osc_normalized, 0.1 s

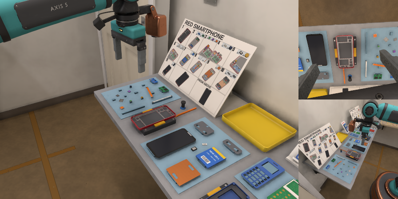R 593 -26 265, 0 0 -100, 0 100 0, 110. Camera 195 -589 594, 53 63 -57, 76 -65 0

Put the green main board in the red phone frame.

[-0.001, 0.000, 0.000, 0.001, 0.000, 0.000, -0.27]
